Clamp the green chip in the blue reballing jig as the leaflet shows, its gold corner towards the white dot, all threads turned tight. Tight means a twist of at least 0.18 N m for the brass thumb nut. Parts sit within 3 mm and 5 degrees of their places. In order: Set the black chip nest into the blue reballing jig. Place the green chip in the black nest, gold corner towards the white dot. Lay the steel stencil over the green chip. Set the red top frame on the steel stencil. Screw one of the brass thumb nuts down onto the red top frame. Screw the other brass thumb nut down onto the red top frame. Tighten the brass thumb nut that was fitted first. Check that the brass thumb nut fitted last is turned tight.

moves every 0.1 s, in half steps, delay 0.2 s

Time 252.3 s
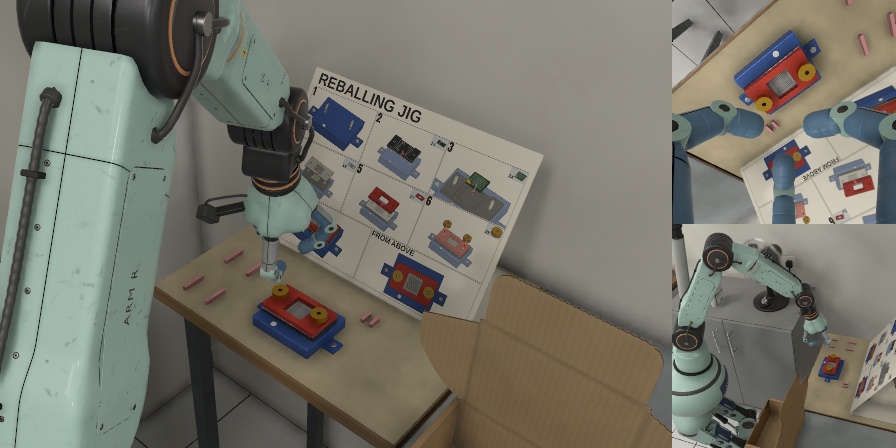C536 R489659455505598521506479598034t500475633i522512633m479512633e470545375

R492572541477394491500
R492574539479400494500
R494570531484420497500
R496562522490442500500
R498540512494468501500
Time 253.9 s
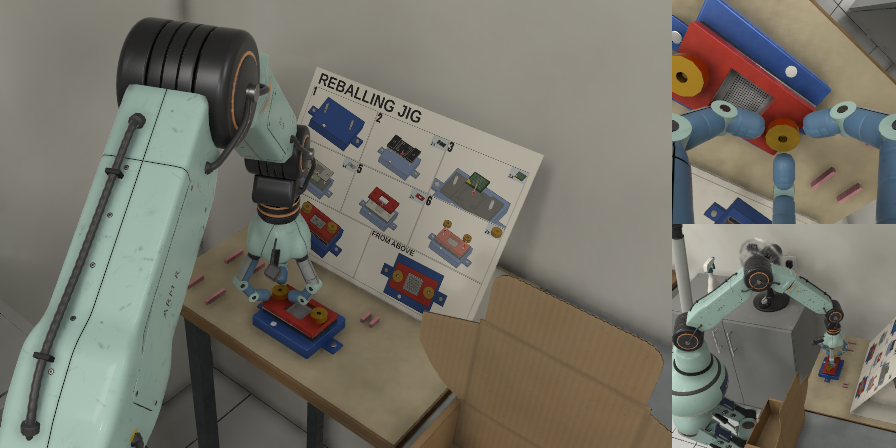C536 R486688467500600500415500552033t500475633i522512633m479512633e474570401

hold
R500504500t500504500i495498500m504498500
R500506500
Rt500504500i495498500m504497500
Rt500504500i495497500m504497500
Rt500499500i495497500m504497500
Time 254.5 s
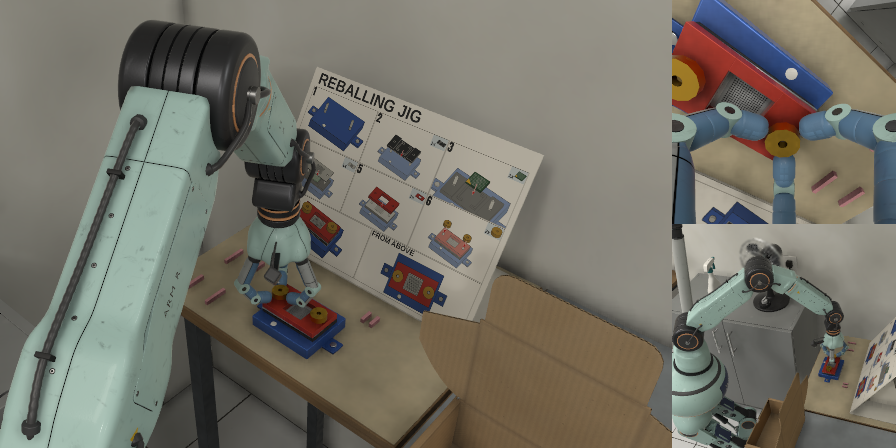C536 R486689467500600500415500552025t500479633i517510633m482510633e474570401

R500500502500506500500i500500499m505498500
R502500502500540500500t500502498i496498497m503499498
R502500500502578500500t500507496i491495493m508496494
R500500498502594500500t500510494i486492490m512493490
R500500498500598500500t500509495i486493491m511491491
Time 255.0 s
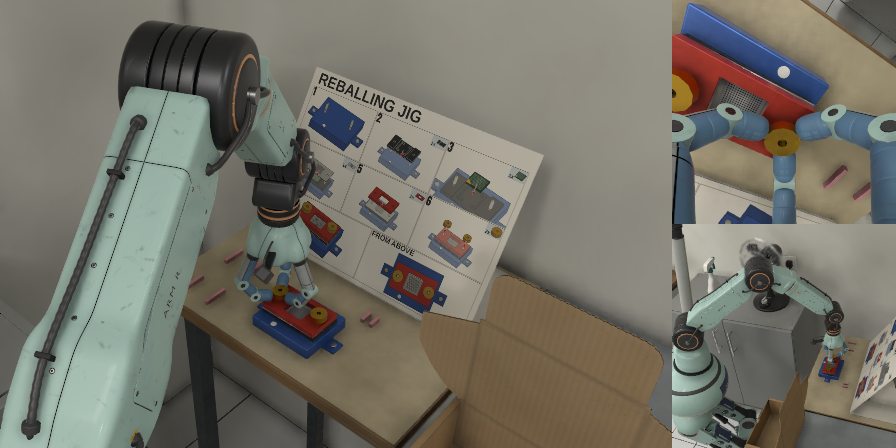C536 R486689467500600500434500575020t500480632i515508632m486510632e474570401

R500498500500598500500
R500498500500596500500i485497491m507487492
R502498498500596500500i486500493m506485492
R504498499502596500500i487503494m504482493
R504498499502598500500i487505494m503480492
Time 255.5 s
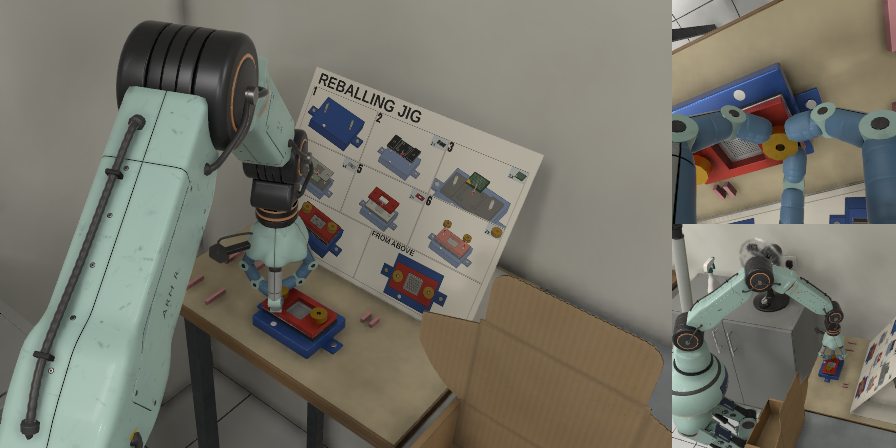C536 R486689467500600500520500598018t500482631i514500630m491516631e473570401

R504498499502598502500i485508494m503480492
R505498497500596502500
R504498493500596500500t500508495i489504495m501479492
R504498491500598500500
R500498488500592502500t500511495i491493493m505486493
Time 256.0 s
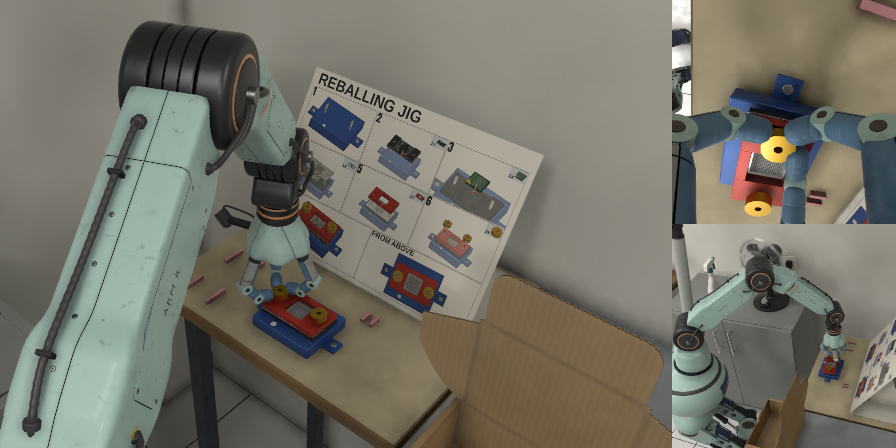C536 R486689469500600500590500544014t500482631i508507630m495514630e474571402

R499498485500558500500
hold
R496496489500504500500m498486496
hold
hold
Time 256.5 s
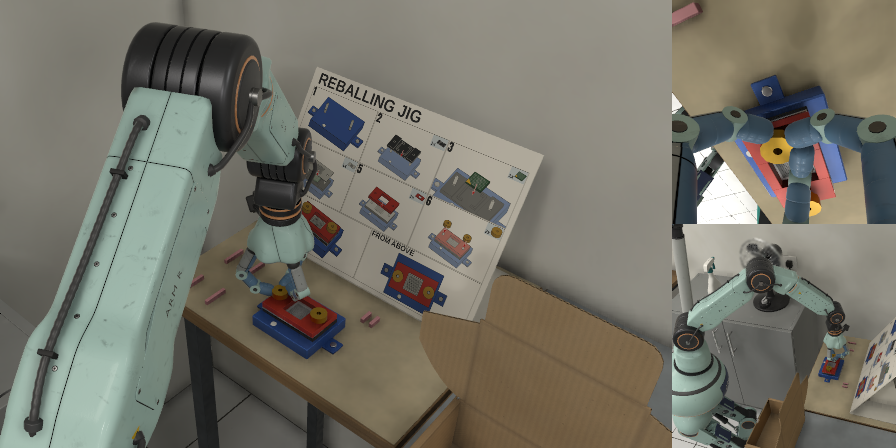C536 R486689469500600500600500501013t500483632i510504630m501514628e474571402

R499498487500534498500
R499498487500564498500
R497498487500546500500
R495496487500516500500t500511495i488496494m499485495
hold
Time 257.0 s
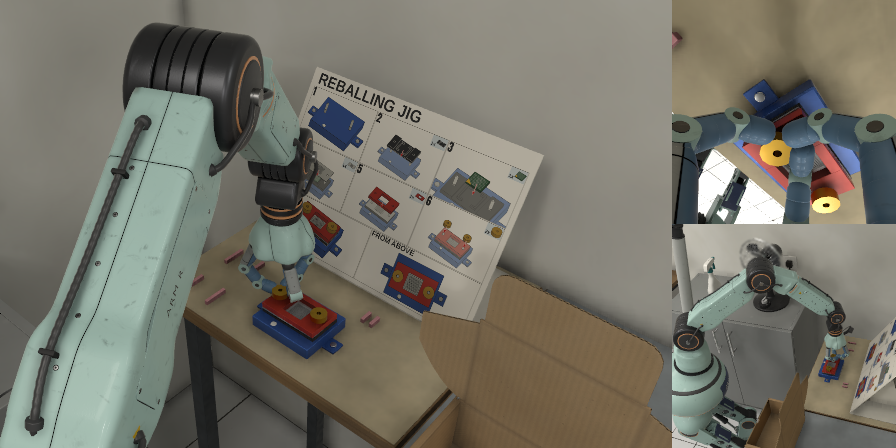C536 R487690469499600500596501471010t500484631i509502629m502514628e474571402

hold
R493496484500534500500
R493498484500564500500
R493498486500548498500
hold
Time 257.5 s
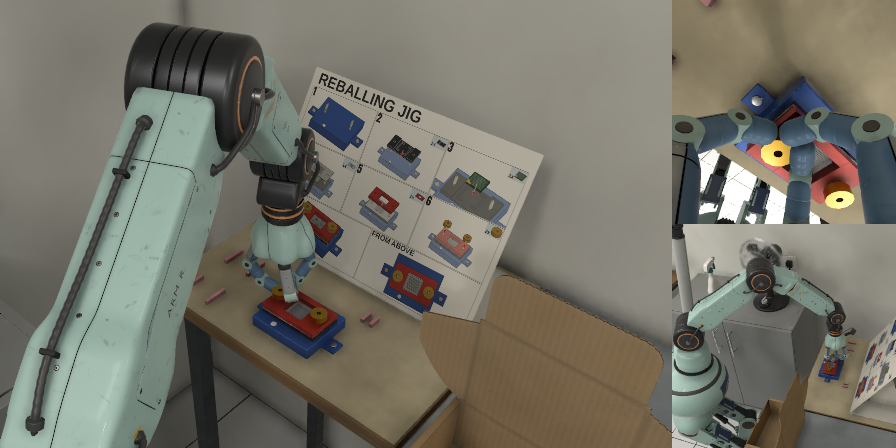C536 R487689469499600501585501448009t500486632i509500630m504513627e474571402

hold
hold
R492500488498534500500
R492500488498564500500m495488500
R492502490500548500500
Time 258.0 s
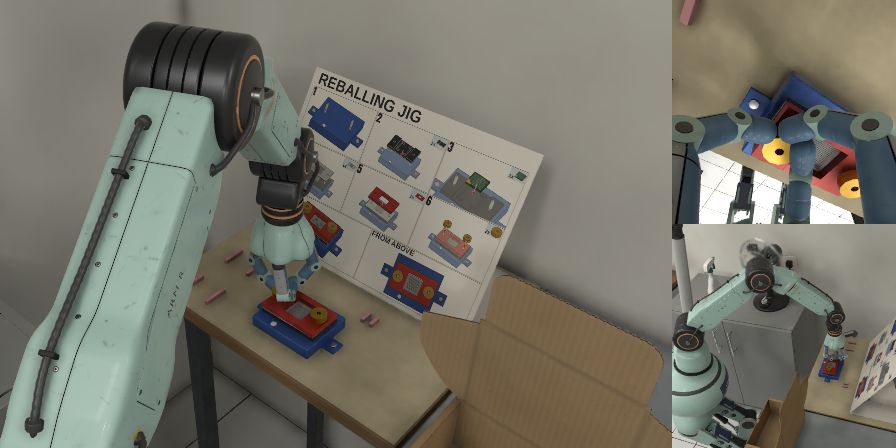C536 R487689468500600500575500434010t500485633i511498631m506511623e474571402

Rt500511493i486501492m493490504
Rt500513492i484500491m494489503
Rm495489502
R492502490500504500500
R492502490500534500500t500512492
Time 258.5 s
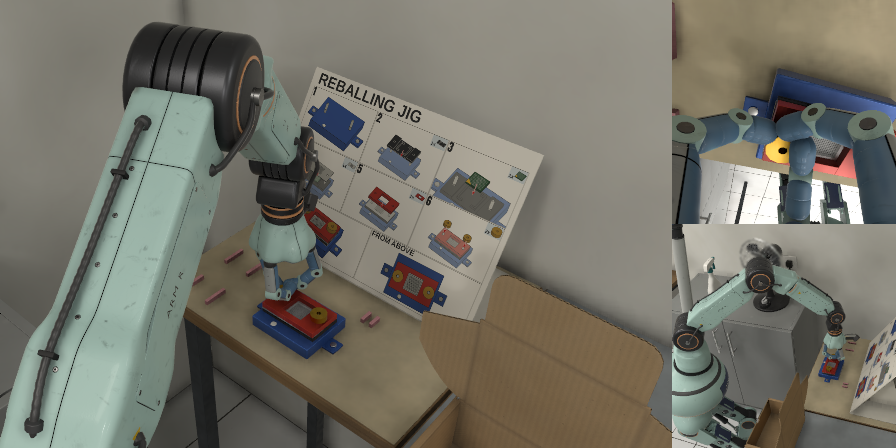C536 R487689468500600500559500419009t500486633i511497631m507510623e474571402

R492502490500560500500
R492502490500544500500t500512493i484500491m496488502
Ri484501490
Ri483501490
Rt500512492m496489501
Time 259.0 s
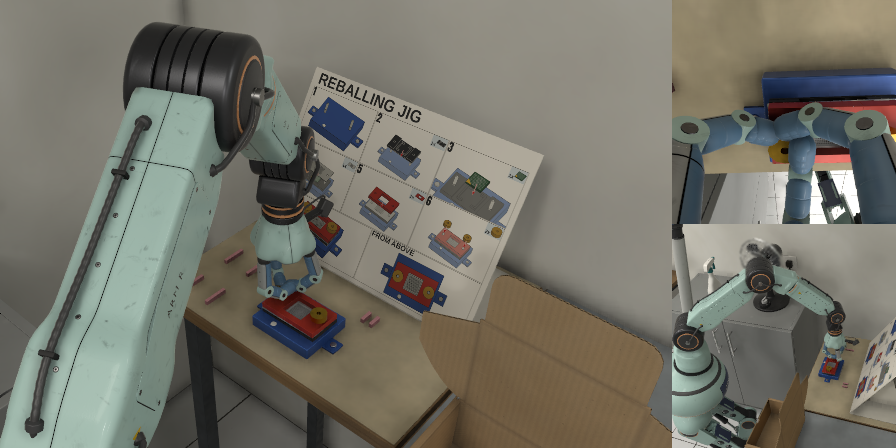C536 R487689468500600500531500405008t500488633i510494631m509509623e474571402

R492504490500504500500
R492504490500534500500
R492504490500560500500
R490504490500544500500t500511493
hold
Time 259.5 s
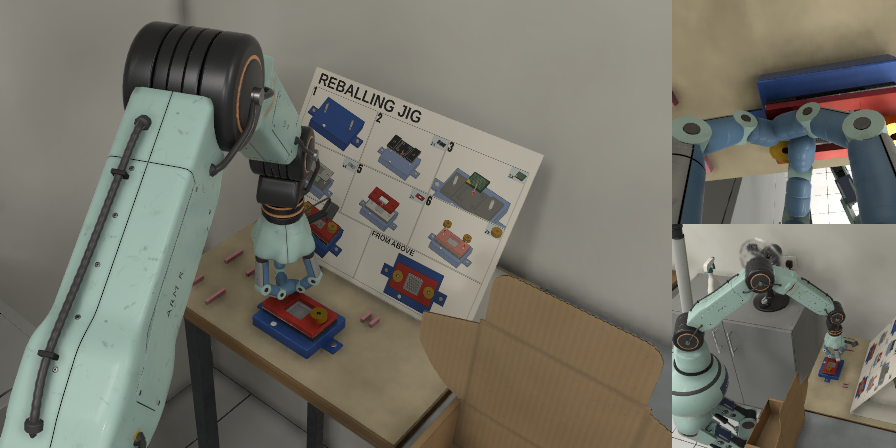C536 R487688468500600500508500400008t500489632i510493631m510508623e474570401

hold
hold
R498498498
hold
R496500497t500512492i482502489m496489500
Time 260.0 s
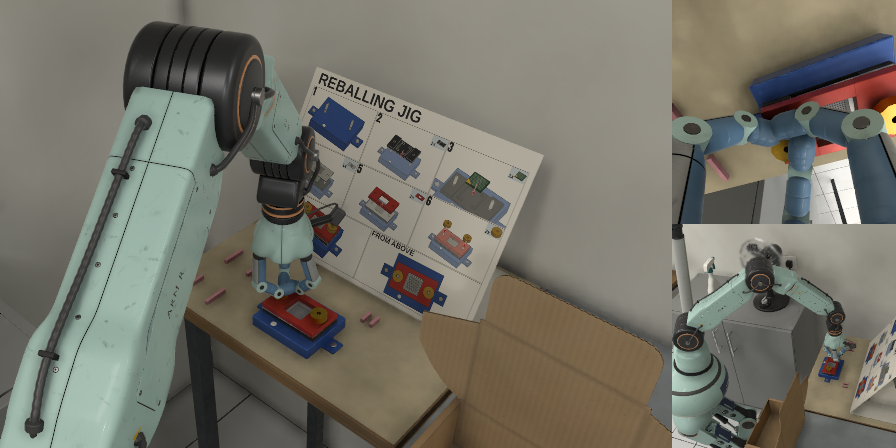C536 R487688468499600500501500400008t500490633i510493631m510508623e474571402

hold
R500500500500500500500
hold
R498500498i481501489m497488499
Ri482502489
R500500500500500500500t500510492
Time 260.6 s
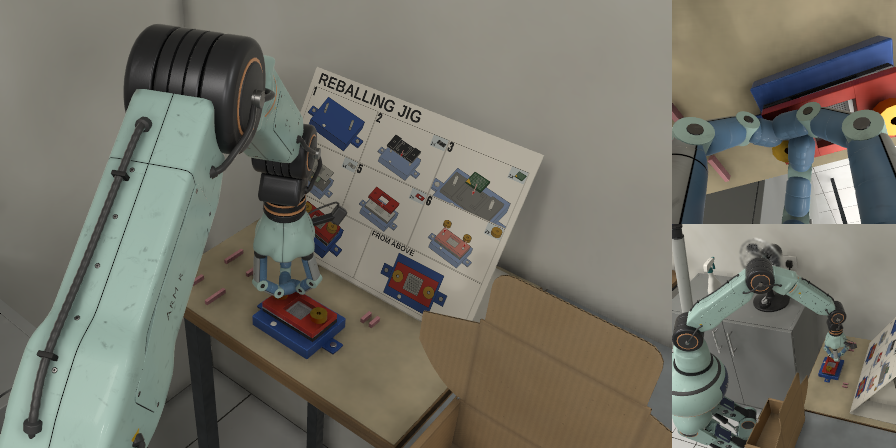C536 R488688469499600500501500400006t500491633i510494632m509508624e475571402

hold
Ri483503489
Rt500509492
Ri486500489m500492498
R493504493t500503495i491503492m496494501
R488506487500498498500t500491499i503510498m485501505
R488506487t500483502i514517502m475507508
R488504489500494500500t500484502i515518504m471510510
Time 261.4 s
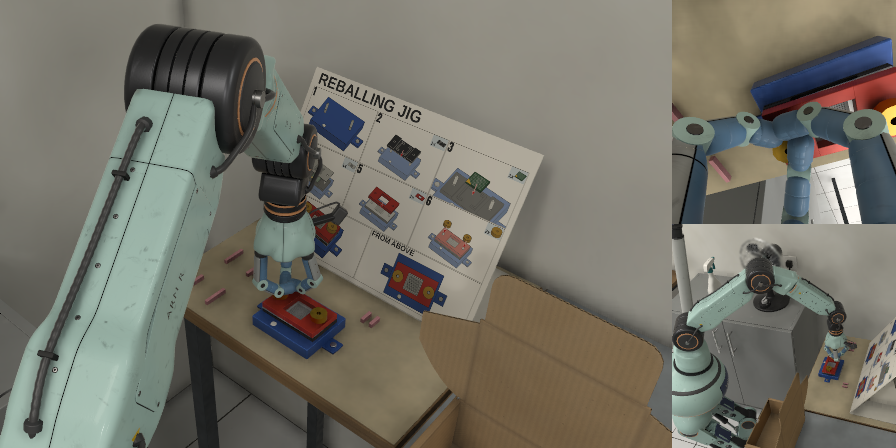C536 R488688469499600500500500400008t500490632i511493630m509507624e474571402

R493502494502458498500t500491501m471510511
R496502497500416500500i503508501m474509510
R498504500498396500500t500501499i498504500m476507508
R498504500500392500500t500501500m479504508
R500498500500392500500t500501500i498500500m500498501
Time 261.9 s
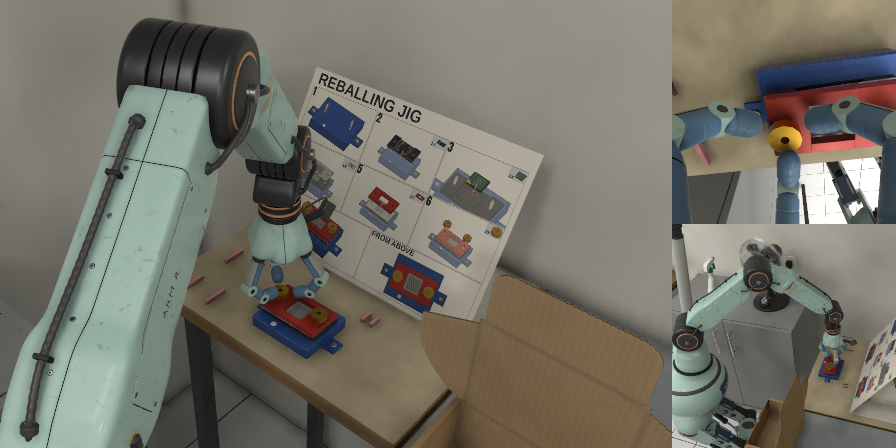C536 R486688467499600500541500409037t500473633i524513633m479514631e474570401

R500498498500394498500t500501500m509496498
R500500500500394500500i499499500m511496498
R500502500500394500500m507498498
R500506500500394500500t500501500i499499500
R500506500500398500500i499499500
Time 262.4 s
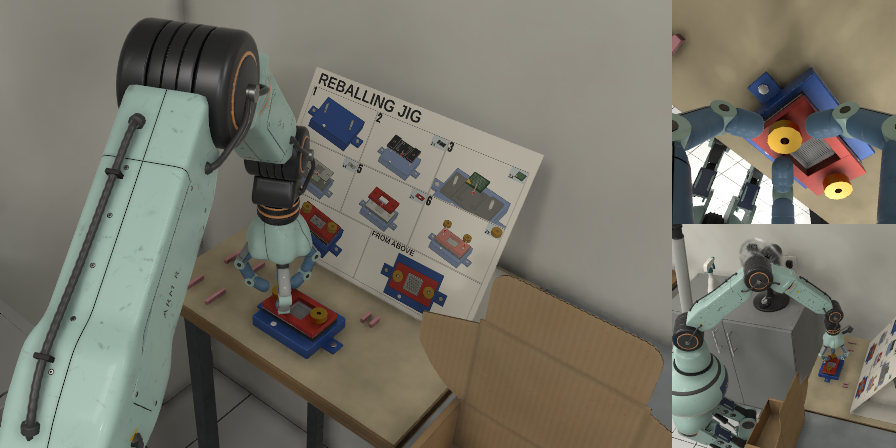C536 R486688467500600500599500487036t500475633i522513633m477513633e474570401

R500504500500434500500
R500502500
hold
R500500500500500500500
hold
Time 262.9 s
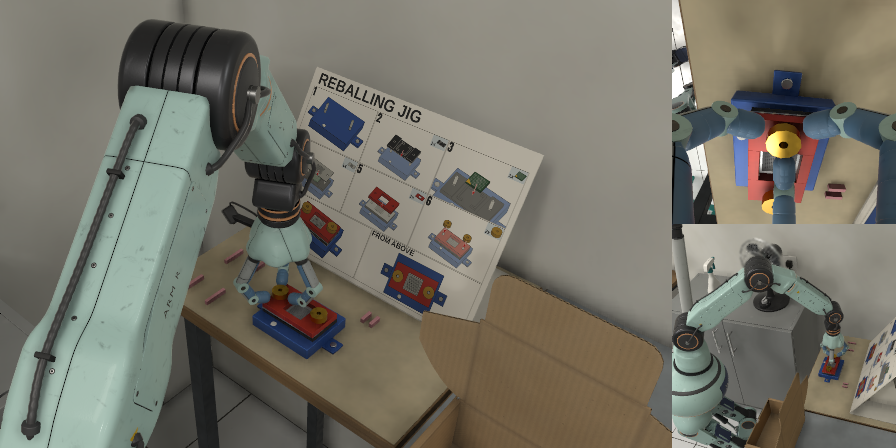C536 R486689467500600500589500546033t500476633i521512633m479512632e474570401

Rt500504500i496498500m504498500
hold
R502500500t500504500i496497500m504497500
Rt500503500i496497500m504497500
Rt500501500i496497500m504497500
Rt500498500i495498500m500501500
R500502500498504500500t500501499i497499498m503498498
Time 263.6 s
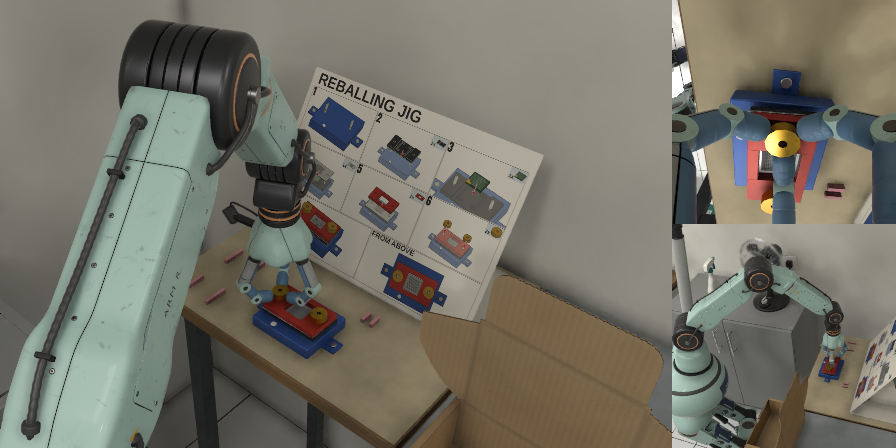C536 R486689467500600500589500546023t500480633i516509633m483510633e474570401

R500502500498528500500t500506496i493496494m508496494
R500502500500556500500m509495494
R500500500502570500500t500506497i492496495m509494495
R500498500500574500500t500506497m508493495
R500498500500574500500i490499495
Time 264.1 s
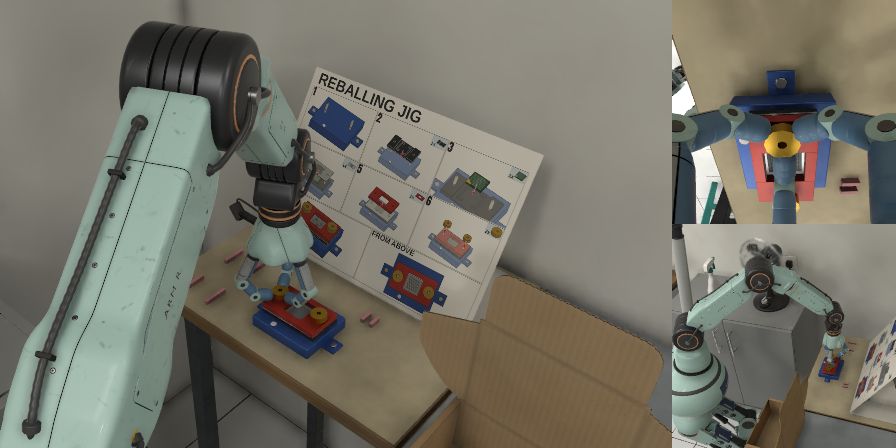C536 R486689467500600500598500519020t500481632i515506632m485510632e474570401

R500500500500570500500t500506497i489501495m506490494
R500498498500546500500t500507497i487502494m507487493
Rt500508496i486502493m507485492
R498500500t500509495i486500493m506484492
R498500500
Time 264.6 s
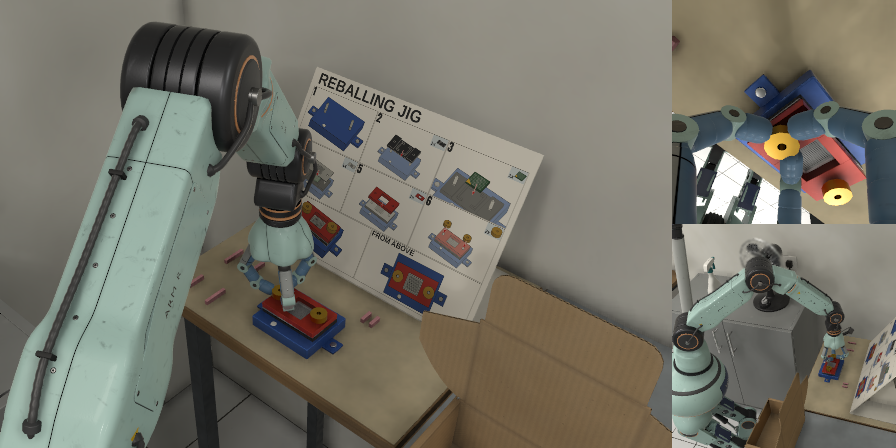C536 R487689467500600500594500465019t500481632i514505631m489513632e474570401

R498500500500504500500m505483492
R498500500500532500500
R498500498500560498500
R496500497500548498500i489500493m505481491
R495498497500520500500t500509494i490501494m504481491
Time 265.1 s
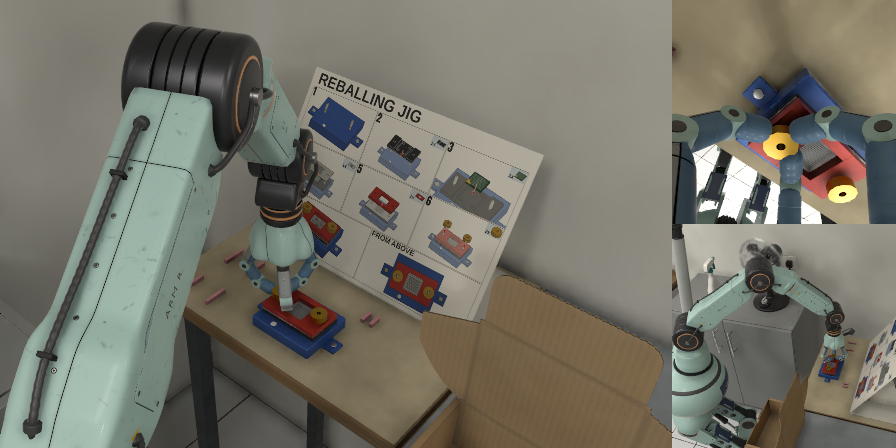C536 R487689467500600500586500450017t500481632i512505631m489513632e474571401

hold
Ri490503495
R498500500
hold
hold
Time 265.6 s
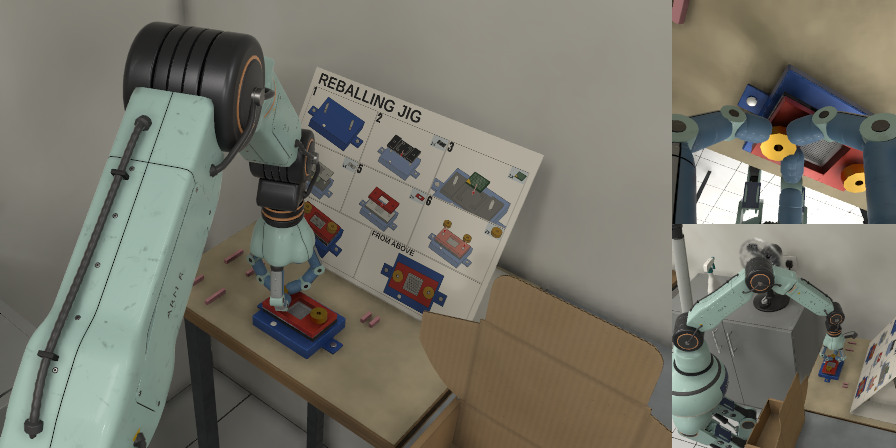C536 R487689467499600500578500437016t500481632i512505630m490513631e474571402

hold
R500500500
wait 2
Rt500510494i491502497
hold
R500500500
hold
Rt500510494i497497497
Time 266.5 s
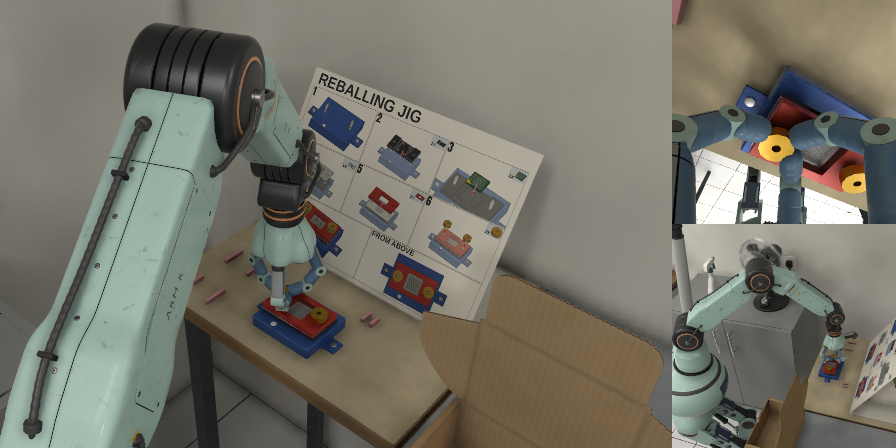C536 R488689467500600500578500437016t500480632i507510630m489512631e475571402

hold
R496500501t500506497i499498499m504491496
R492498500t500501500i499500500m501498500
R490498500t500498500i501501500m498501500
Rt500496500i502502500m496501500
Rt500492501i509504500m491502500
R496500499t500496500i512503500m489499500
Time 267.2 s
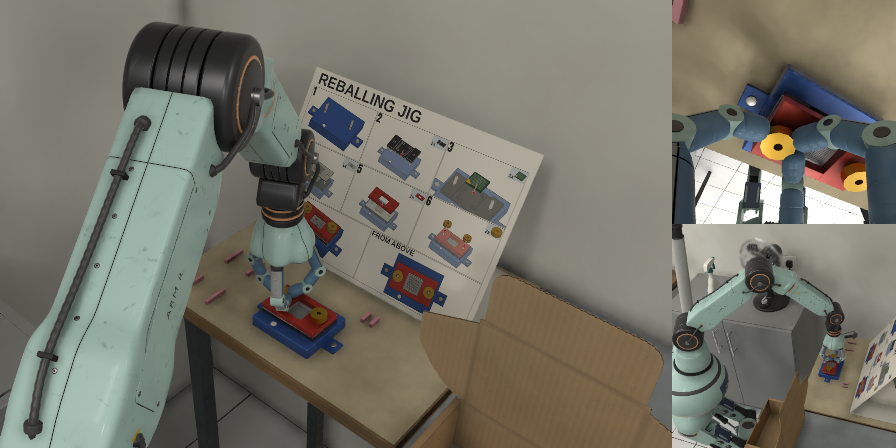C536 R487689467500600500578500437021t500479632i509512631m489515631e474570401

Rt500499500i512503501m490498501
Ri506499502m495498501
Rm499499501
R500498500t500493502i508503504m493504504
R500494500t500489508i513507512m488507512
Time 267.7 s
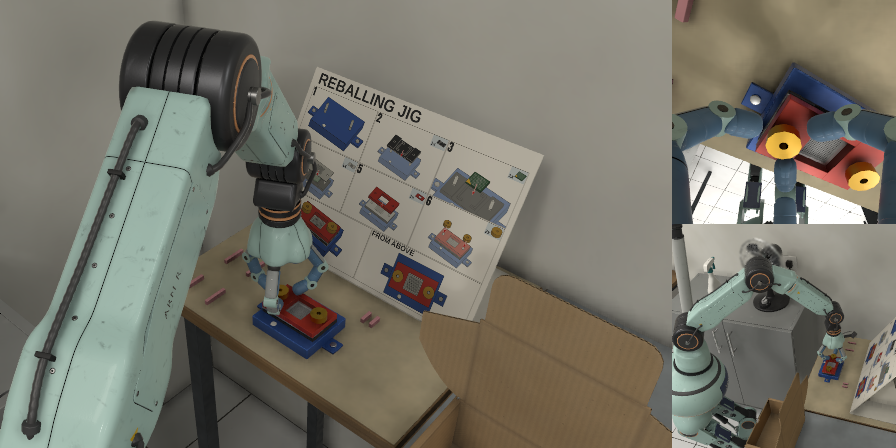C536 R486689467500600500578500437037t500474632i522514632m477514632e474570401

R498482498504500499500t500485512i513507512m487507512
R498466489507500497500t500490509i512506510m487507510
R494448478513500497500m489506506
R490432461519500496500i501501501m497501502
R487424444526500493500m501499500
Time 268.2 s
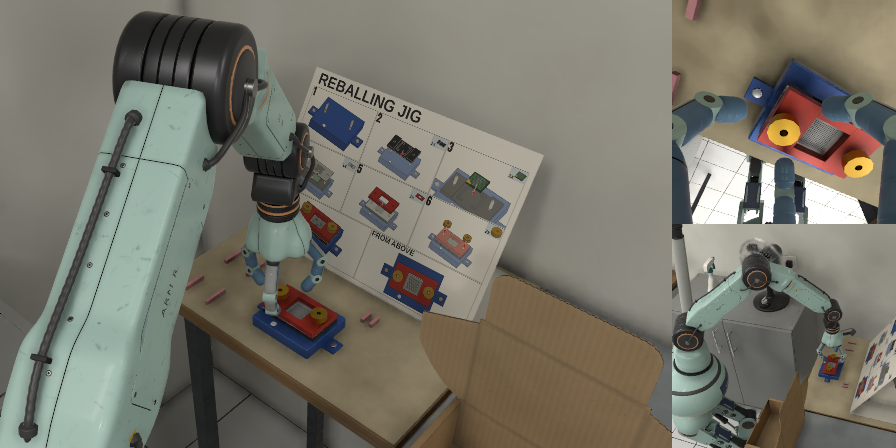C536 R486683466501600504578501437070t500459645i538522646m463522646e472562395

R485424434530500492500t500498500i498499499m503498499
R485428432532498492500m502499499
R486436438532500494500
R490450451525500497500
R494470470515500499500
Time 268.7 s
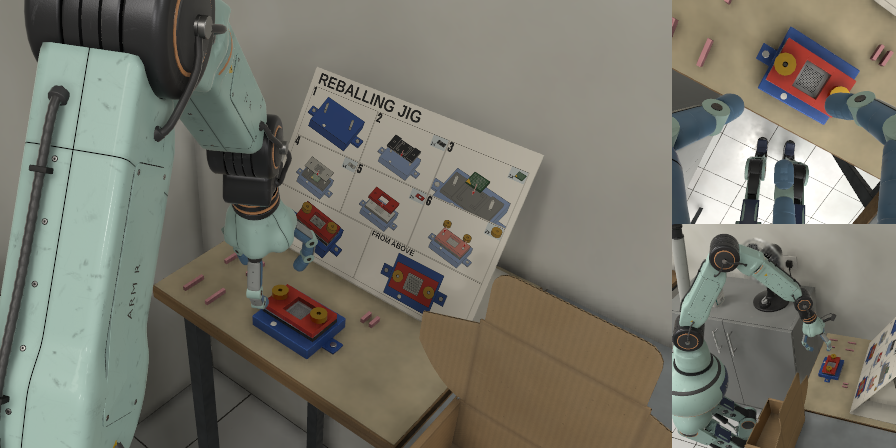C536 R483663451507595532578514440070t500457645i537522645m463522646e467540368

R497486487506500499500
hold
hold
hold
hold
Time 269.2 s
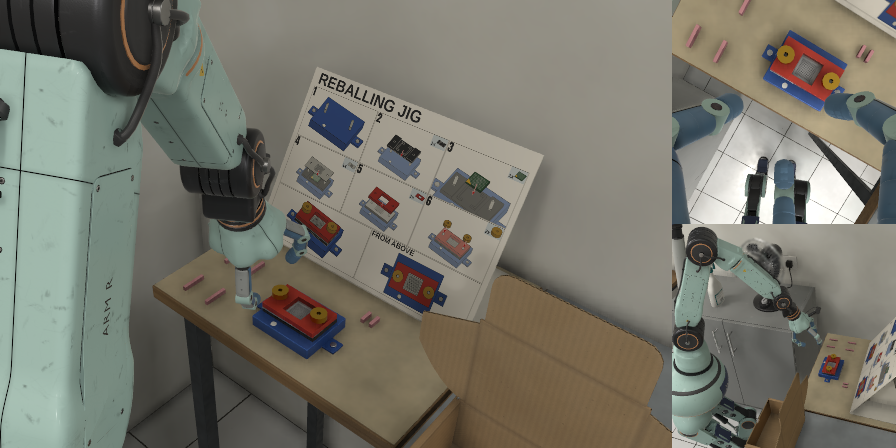C536 R481657445509591541579519441070t500457645i537522645m463521646e465536360

hold
hold
hold
hold
hold
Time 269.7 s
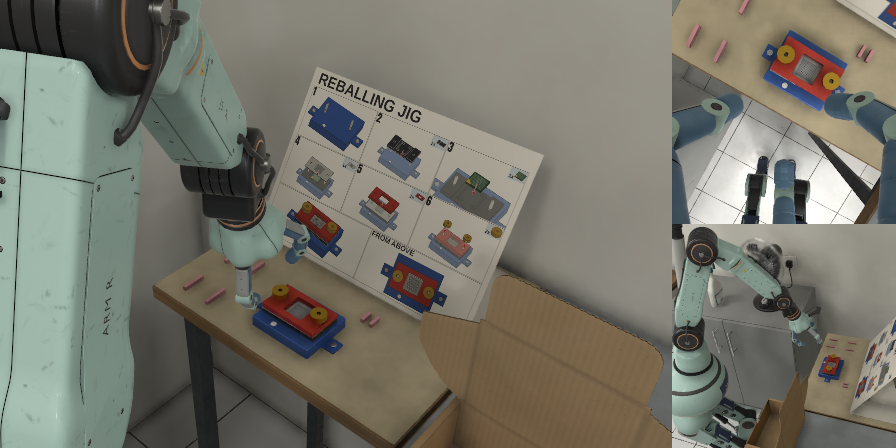C536 R482657445509591541579519441070t500457645i537522645m463521646e465536360

hold
hold
hold
hold
hold
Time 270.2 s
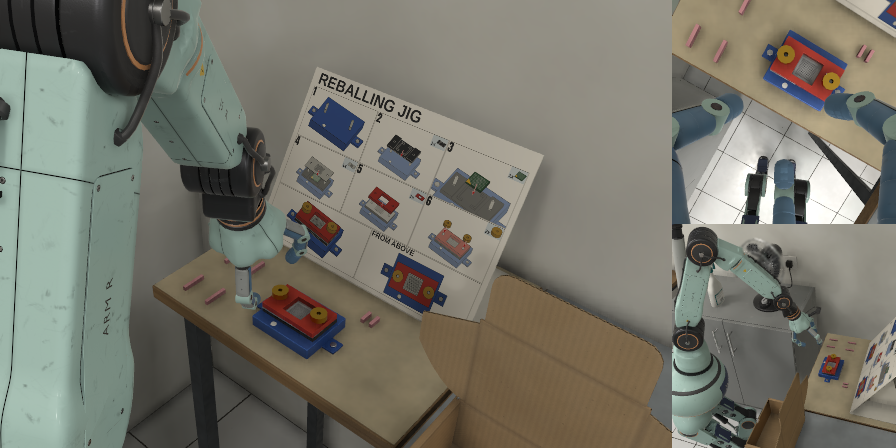C536 R482657445509591541579519441070t500457645i537522645m463521646e465536360

done
